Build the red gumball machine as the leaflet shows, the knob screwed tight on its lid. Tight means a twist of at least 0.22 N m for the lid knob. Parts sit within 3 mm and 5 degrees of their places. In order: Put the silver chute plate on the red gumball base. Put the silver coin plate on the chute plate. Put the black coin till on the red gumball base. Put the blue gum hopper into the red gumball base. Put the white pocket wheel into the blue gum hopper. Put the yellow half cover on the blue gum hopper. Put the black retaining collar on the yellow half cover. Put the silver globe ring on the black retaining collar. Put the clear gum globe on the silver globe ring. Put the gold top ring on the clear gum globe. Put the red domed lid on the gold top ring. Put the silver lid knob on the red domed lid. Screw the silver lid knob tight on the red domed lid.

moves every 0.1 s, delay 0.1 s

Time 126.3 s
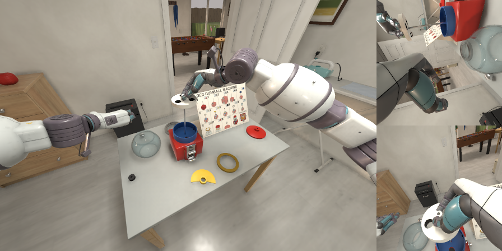C542 R496569382431572491491504600005t524540652i524575654m509556579e630568303 L419594377468544584407502464034t521479653i522405655m509446593e331536249 E500541

R501534500e503515492
R500535500e502517492
R500536500e501517492
R500537500e501517492
R499536500e501516492
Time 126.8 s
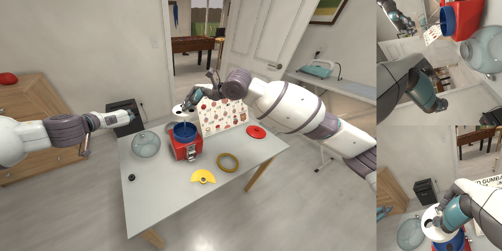C542 R497589382431572491491504599005t524540652i524575654m509556579e631577299 L419594377468544584407502464034t521479653i522405655m509446593e331536249 E500541

R500537500t501527490e500516492
R500537500e500516492
R500537500e499516493
R499536501e498516493
R500534501e498515493
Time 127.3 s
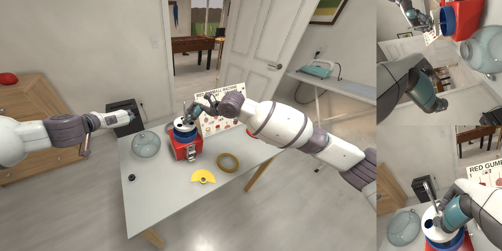C542 R497607382431572491491504599005t523540652i524575654m509556579e631585295 L419594377468544584407502464034t521479653i522405655m509446593e331536249 E500541

R500529500e499512494
R500524500
R500516501
R500511500
R500505500
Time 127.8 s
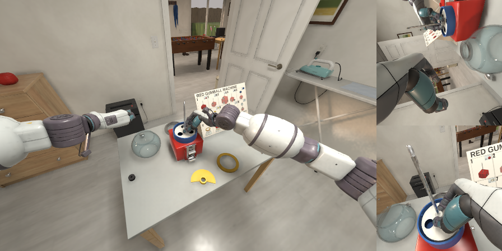C542 R496620382431572491491504599005t523540653i524575654m509556579e630590293 L419594377468544584407502464034t521479653i522405655m509446593e331536249 E500541

hold
hold
R500496500
R500492500
R500493500
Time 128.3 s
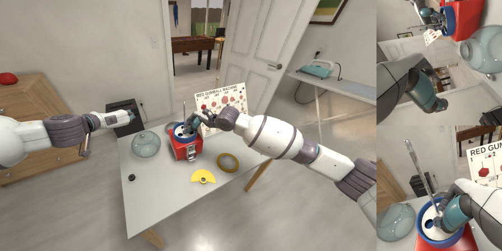C542 R496619382431572491491504600005t522540652i524575654m509556579e630590293 L419594377468544584407502464034t521479653i522405655m509446593e331536249 E500541

hold
hold
hold
R500502501500497500500
R500504501500493501500
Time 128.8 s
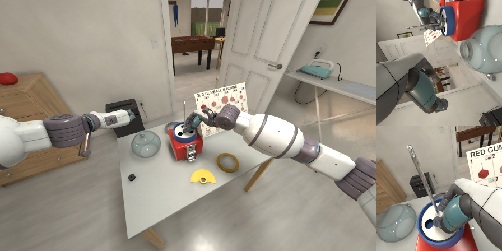C541 R496619382431572490489504599005t522540652i524575654m509556579e630590294 L419594377468544584407502464034t521479653i522405655m509446593e331536249 E500541

R500505501500491501500
R500505501500492501500
R500503501500495501500
hold
R500500500
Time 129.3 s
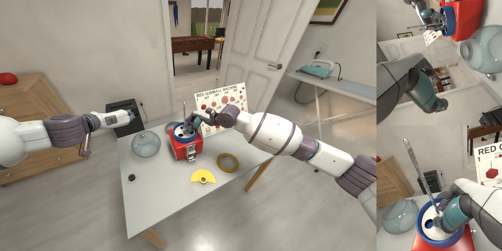C542 R496621382432571482478504597005t522540652i524575654m509556579e630588294 L419594377468544584407502464034t521479653i522405655m509446593e331536249 E500541

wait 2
Rt501515496i502487496
Rt500501500i500499500
Rt500499500i500501500
hold
Rt500500499i500500499
Rt500500499i500501500
Rt500496500i499504500
Rt500496500i499504500
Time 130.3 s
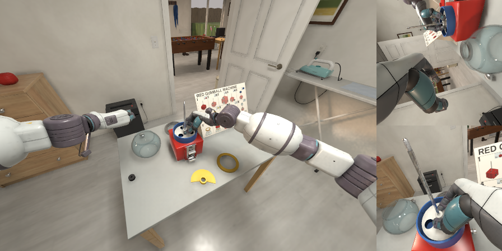C542 R496621382432571482478503598010t522537652i523578654m509556579e630588294 L419594377468544584407502464034t521479653i522405655m509446593e331536249 E500541

hold
Rt500497500i500502500m500499506
R503496501t499496501i499504501m500498509e503494501
R508489502m500498509
R512482503i500503501m500498505
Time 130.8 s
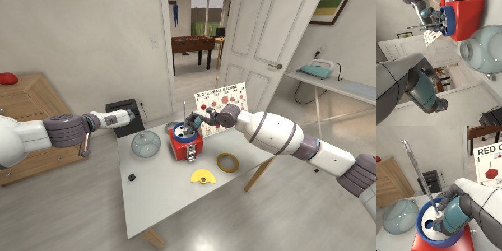C542 R498619382432571482478503598018t521531653i523584655m509554587e632586294 L419594377468544584407502464034t521479653i522405655m509446593e331536249 E500541

R513480503t500499500i500502500m500499504
R510485502m500500503
R505493501m500500503
Rm500501502
Rm500501502
